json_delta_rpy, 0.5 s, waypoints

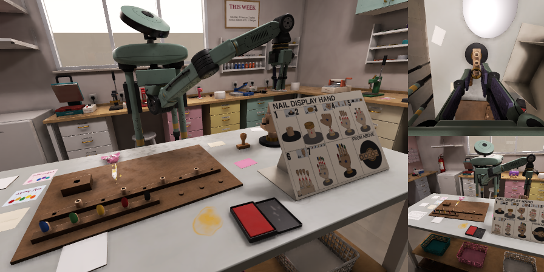R 548 500 282, 0 0 -100, 99 15 0, 21. Base. Camera 1282 -126 378, -89 31 -34, 34 94 -6

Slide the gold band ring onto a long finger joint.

{"arm": {"position": {"x": 1.5, "y": 0.6, "z": -53.3}, "rotation": {"roll": 0.2, "pitch": -0.6, "yaw": -0.4}, "grip": 0.00}}
